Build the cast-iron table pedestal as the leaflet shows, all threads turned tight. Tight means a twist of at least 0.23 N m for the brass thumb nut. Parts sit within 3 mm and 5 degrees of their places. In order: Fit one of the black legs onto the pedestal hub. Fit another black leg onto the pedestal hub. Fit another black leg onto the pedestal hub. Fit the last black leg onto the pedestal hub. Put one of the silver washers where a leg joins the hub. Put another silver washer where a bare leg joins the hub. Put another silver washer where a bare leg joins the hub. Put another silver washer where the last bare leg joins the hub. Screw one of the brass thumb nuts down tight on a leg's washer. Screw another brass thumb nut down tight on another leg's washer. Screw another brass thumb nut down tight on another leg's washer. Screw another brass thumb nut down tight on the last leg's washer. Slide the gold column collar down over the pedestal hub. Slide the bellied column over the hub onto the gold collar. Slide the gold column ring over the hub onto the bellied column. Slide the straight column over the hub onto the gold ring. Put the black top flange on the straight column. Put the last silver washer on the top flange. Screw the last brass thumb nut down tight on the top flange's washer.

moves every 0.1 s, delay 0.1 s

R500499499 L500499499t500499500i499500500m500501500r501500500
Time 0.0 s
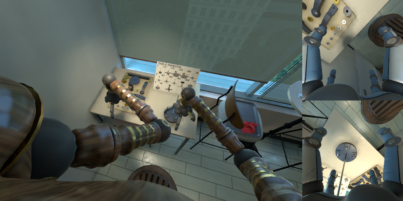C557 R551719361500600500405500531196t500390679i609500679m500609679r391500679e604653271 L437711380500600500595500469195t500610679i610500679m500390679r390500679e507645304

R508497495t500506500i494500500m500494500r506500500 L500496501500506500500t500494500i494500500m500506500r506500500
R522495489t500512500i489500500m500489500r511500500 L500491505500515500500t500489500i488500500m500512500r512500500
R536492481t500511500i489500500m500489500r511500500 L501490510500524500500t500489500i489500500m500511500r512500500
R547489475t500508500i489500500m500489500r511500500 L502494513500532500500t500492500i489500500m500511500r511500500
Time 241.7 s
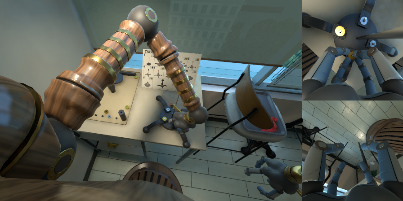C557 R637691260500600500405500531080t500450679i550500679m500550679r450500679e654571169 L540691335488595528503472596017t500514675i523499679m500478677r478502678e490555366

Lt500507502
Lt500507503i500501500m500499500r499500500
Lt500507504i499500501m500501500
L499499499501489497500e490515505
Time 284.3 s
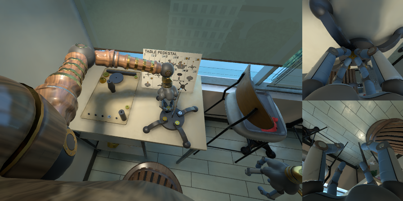C557 R637690259500600500405500531080t500450679i550500679m500550679r450500679e654571169 L528690364512595472582507557022t500521679i519500677m498479678r479501679e421591370

Lt498491495i492502497m503513493
Lt498491495r515498492
Lt498491495
Lt499495498i496501499m501507497r508499496
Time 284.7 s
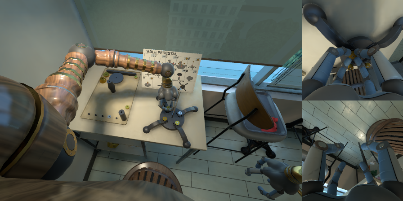C557 R637690259500600500405500531080t500450679i550500679m500550679r450500679e654571169 L528690364512596473587503549021t500520679i519500677m498479678r479500679e421591370

Lt500499500i499500500m500501500r501500500
Lt500501500i501500500m500499500r499500500
Lt500502500i501500500m500499500r499500500
L499502498t500502499i502501499m500499499r498500499
Lt500503500i502501500m500498500r498500500
Lt500503500i503501500m500498500r497500500
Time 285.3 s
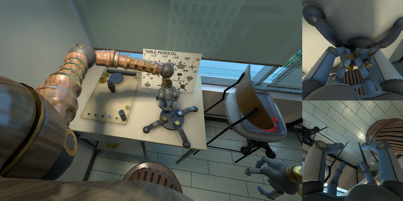C557 R637690259500600500405500531080t500450679i550500679m500550679r450500679e654571169 L528691363512595473587503549026t500523679i522500677m498477678r477500679e421591370

L499500499m500498500
L499498500499492502500i502500500m500500499
L498494501496474507500i501500500m500501500e500496501
L497491501495461511500i500500501m501500501e500493502
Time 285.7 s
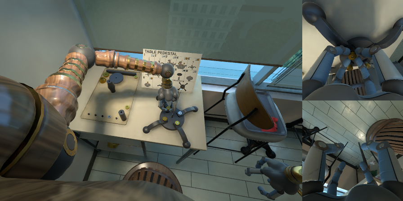C557 R637690259500600500405500531080t500450679i550500679m500550679r450500679e654571168 L528691363512595473585505553031t500525679i524500677m498475678r474500679e421591370

L498494500495457512500i500500501e501497501
L499498499494456513500i500500501m502499501e501501500
L499500500494456513500m501499500
L499500500494456512500i501500501e502499501
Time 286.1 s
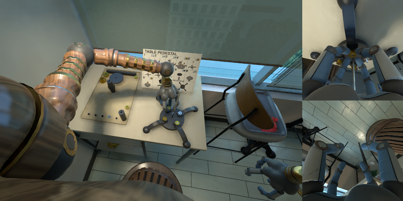C557 R637690259500600500405500531080t500450679i550500679m500550679r450500679e654571169 L527689364512595472535522591031t500526679i525500678m499475679r474500679e420589370

L499499499494456512500i501500500
L499499499495457513500
L499500499495457513500e503498501
L499499499494456512500
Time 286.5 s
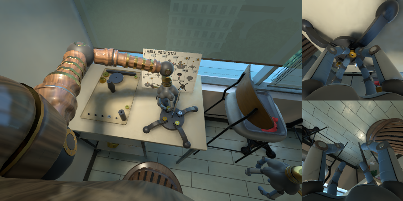C557 R637690259500600500405500531080t500450679i550500679m500550679r450500679e654570168 L527688364512595473466530589032t500526679i526500679m500474679r474500679e420589370

L498499499494456512500
L498500499494457513500e503499501
L499500500494457513500
L499499500494456513500e503499501
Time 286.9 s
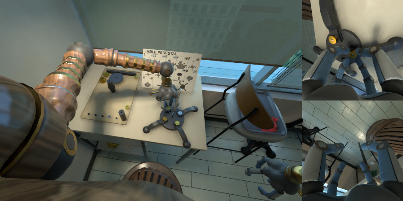C557 R637690259500600500405500531080t500450679i550500679m500550679r450500679e654571168 L527689364512595472414524545032t500526679i526500679m500474679r474500679e420589370

L499499499495456512500
L499499499495457512500e503498501
L499500500494457512500
L499502499494456513500
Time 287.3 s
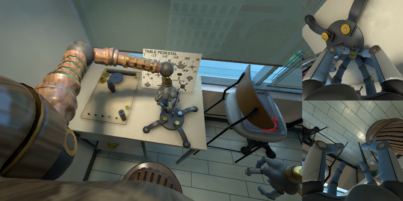C557 R637690259500600500405500531080t500450679i550500679m500550679r450500679e654571168 L527688364512595473402506479032t500526679i526500679m500474679r474500679e420588371

L499505498494456513500e504503500
L500505498496468509500e504500501
L499502498499486503500
hold
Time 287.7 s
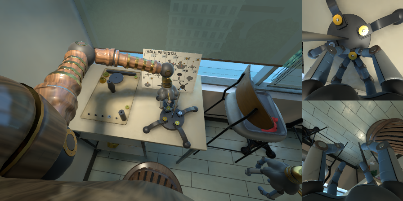C557 R637690259500600500405500531080t500450679i550500679m500550679r450500679e654571168 L528690363512595472432487427032t500526679i526500679m500474679r474500679e421588371

hold
L499499500
hold
Lt500496500i497500500m500503500r504500500
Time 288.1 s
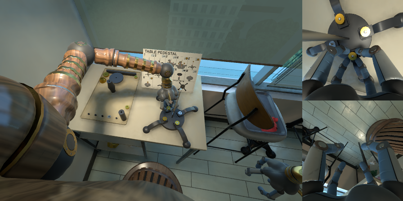C557 R637690259500600500405500531080t500450679i550500679m500550679r450500679e654571169 L528690363513595473434487426032t500526679i526500679m500474679r474500679e421588371

L499501499t500494500i495500500m500505500r506500500
L498502500500504499500t500497500r506500500
L499501500502520495500t500500499i495500500m500505500r501500499
L499501499505537490500t500496498i496500498m500503498r504500498e503502500
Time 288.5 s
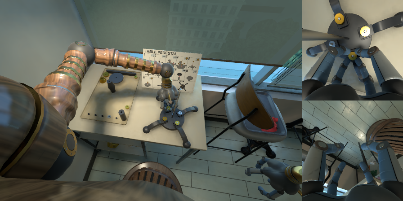C557 R637690259500600500405500531080t500450679i550500679m500550679r450500679e654571169 L528691363512595472432488427026t500523680i524500679m500477679r477500680e421589371

L499501499506543487500t500492497i491500495m501507496r509499496
L499500500506544487500t500489496i487501493m501511494r514499494e501501500
L499499500505544487500t500490495i486502492m501512493r514499493
L500499500505544487500i485503492m501513493e502501500
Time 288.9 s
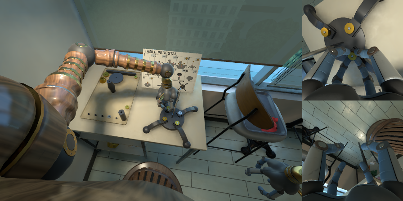C557 R637690259500600500405500531080t500450679i550500679m500550679r450500679e654571169 L527691363512595472402506479022t500520679i522499679m500479679r479500679e421589370

L500499500506544487500t500492496
L500499499506544487500e501500500
L500499499505543486500
L500499499505543486500i486505493m502515492r513499493e500501500
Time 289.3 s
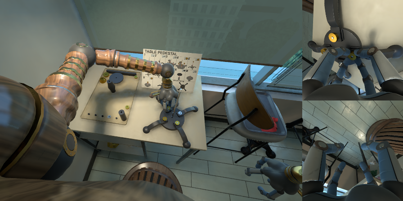C557 R637690259500600500405500531080t500450679i550500679m500550679r450500679e654571169 L528691363511595472414523545022t500519678i522498678m499478679r479500679e422590370

L499500499506544486500
L499500499506544487500e501501500
L499500499505544487500
L499500499505544487500t500493497i488505494m502516491r513498493e500503499
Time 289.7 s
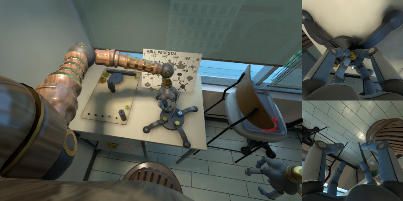C557 R637690259500600500405500531080t500450679i550500679m500550679r450500679e654571169 L528691364511596473466529589022t500519678i521498678m499478679r479500679e421590370

L499500499505544486500e500500500
L499501499505544486500
L499501499505543487500i490505496r515498492
L499500499505543487500e502501500
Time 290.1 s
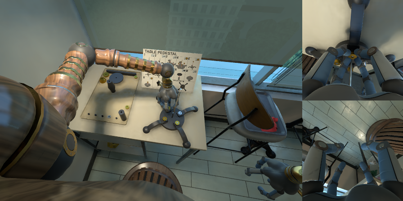C557 R637690259500600500405500531080t500450679i550500679m500550679r450500679e654571169 L528691363511595472535522591022t500520679i520499677m499478679r478500679e421590370

L499501500505544486500
L499501500504537488500
L499501500502519494500i491503496m502513493
L500501500501505498500t500491495
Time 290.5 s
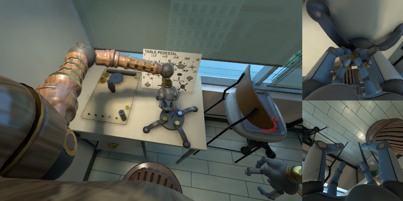C557 R637690259500600500405500531080t500450679i550500679m500550679r450500679e654571169 L528691364512595472585505553022t500521679i520500677m499479678r479499679e421591370

Li492502496
hold
Lt500495497i495502498m501508496r509499495
Lt500499500i499500500m500502499r502500499
Lt500501500i501500500m500499500r499500500
L499501499t500502500m500499500r499500500
Lt500502500i502501500m500499500r498500500
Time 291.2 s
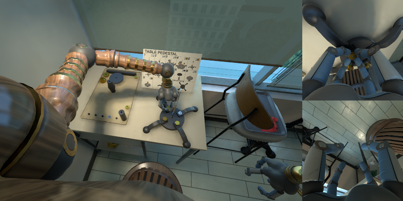C557 R637690259500600500405500531080t500450679i550500679m500550679r450500679e654571169 L528691364512595472587503548025t500522679i521500677m499477678r477499680e421591370

Lt500503500i502501500m500498499r498500499
Lt500503500i503500500m500498499r497500499
Li503500500r498500500
L498498500499493502500i501500500e502498501
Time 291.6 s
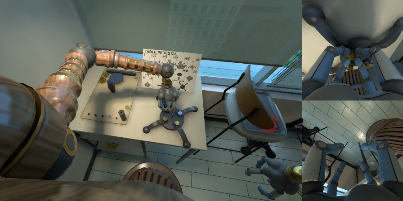C557 R637690259500600500405500531080t500450679i550500679m500550679r450500679e654571168 L528691363512595472587503549030t500525679i524500677m499475678r475499679e421591370

L498494501497476507500t500501500i501500501m501500501r499501500
L498491501495462511500m501500501r500501500e500493502
L498494500495457512500i501500502m501500501e501494502
L499498500495456512500e502498501
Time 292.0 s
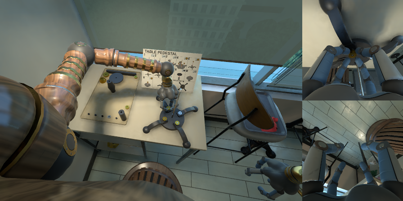C557 R637690259500600500405500531080t500450679i550500679m500550679r450500679e654571168 L527689364512595472559516579032t500526679i525500678m500475678r474499679e421589370

L499499500494456513500
L499499500494456513500e502501500
L499500499495457512500
L498500499495457512500e502498501
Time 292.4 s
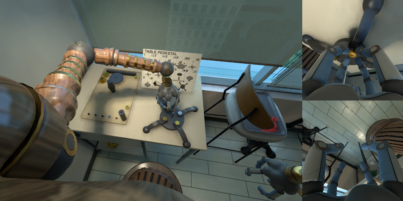C557 R637690259500600500405500531080t500450679i550500679m500550679r450500679e654571168 L527689364512595472493529596032t500526679i526500679m500474679r474500679e421589370

L498499499494456513500
L499499499494456513500e503499501
L499500499494457512500
L499499500495457512500e503498501
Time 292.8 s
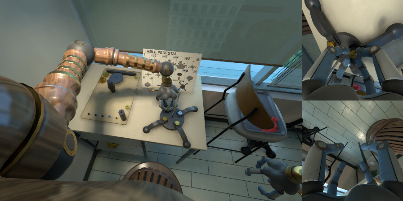C557 R637690259500600500405500531080t500450679i550500679m500550679r450500679e654571168 L527689364512595472431528566032t500526679i526500679m500474679r474500679e421588371

L499499500495456513500
L499499499494456513500e503498501
L499500499494456512500
L499499500495457512500e502498501
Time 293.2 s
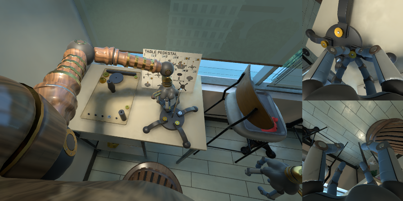C557 R637690259500600500405500531080t500450679i550500679m500550679r450500679e654571168 L527689364512595472401514506032t500526679i526500679m500474679r474500679e421587371

L499499499494457513500
L499501498494456513500e504499501
L500505497495456512500
L499505498496467509500
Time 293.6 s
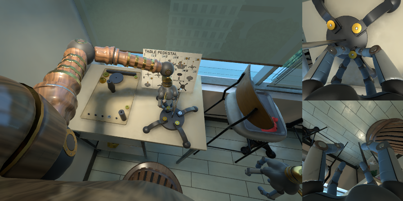C557 R637690259500600500405500531080t500450679i550500679m500550679r450500679e654571168 L528689364512595472419493442032t500526679i526500679m500474679r474500679e422586371

L499503498498484504500
hold
L498499499500500500500
hold
L499500500t500494500i494500500m500505500r506500500
